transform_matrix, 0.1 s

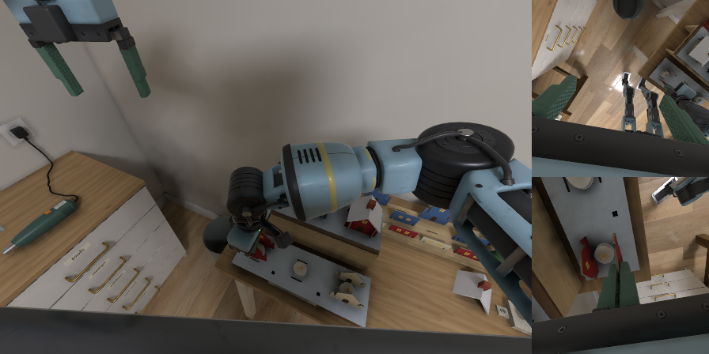R 366 49 917, 0 0 -100, -93 38 0, 2. L 471 287 1261, 1 0 -100, 0 -100 0, 110. Base. Camera 130 4 1415, 69 3 -72, 5 -100 0
right matrix: -0.379 -0.925 0.000 0.366 -0.925 0.379 0.001 0.049 -0.001 0.000 -1.000 0.917; gripper: 0.002
left matrix: 1.000 0.001 0.005 0.471 0.001 -1.000 -0.001 0.287 0.005 0.001 -1.000 1.261; gripper: 0.110
base: 0.000 0.000 0.000

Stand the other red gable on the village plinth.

right matrix: -0.379 -0.925 0.005 0.367 -0.925 0.379 0.003 0.051 -0.005 -0.004 -1.000 0.899; gripper: 0.000
left matrix: 1.000 0.001 0.005 0.471 0.001 -1.000 -0.001 0.286 0.005 0.001 -1.000 1.261
